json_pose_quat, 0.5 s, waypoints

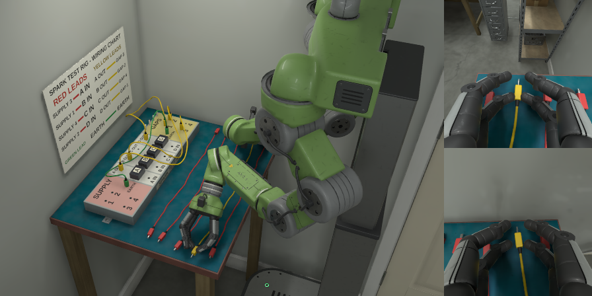R 290 -290 28, 0 -77 -64, -100 0 0, 19, tips 18 -18 146, 18 17 146, -18 17 146, -18 -18 147. L 289 249 28, 0 77 -64, 100 0 0, 19, tips 18 18 147, 18 -18 147, -18 -12 144, -18 12 145. Base. Camera -69 1014 1092, 27 -72 -64, -93 -36 2
{"right": {"position": [0.290, -0.290, 0.028], "rotation": [0.300, 0.640, -0.642, 0.298], "gripper": 0.019, "thumb": [0.018, -0.018, 0.146], "index": [0.018, 0.017, 0.146], "middle": [-0.018, 0.017, 0.146], "ring": [-0.018, -0.018, 0.147]}, "left": {"position": [0.289, 0.249, 0.028], "rotation": [0.299, -0.639, -0.642, -0.300], "gripper": 0.019, "thumb": [0.018, 0.018, 0.147], "index": [0.018, -0.018, 0.147], "middle": [-0.018, -0.012, 0.144], "ring": [-0.018, 0.012, 0.145]}, "base": [0.000, 0.000, 0.000]}

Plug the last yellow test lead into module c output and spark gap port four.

{"right": {"ring": [-0.018, -0.018, 0.146]}, "left": {"thumb": [0.018, 0.017, 0.147], "middle": [-0.018, 0.003, 0.137], "ring": [-0.018, -0.003, 0.138]}}
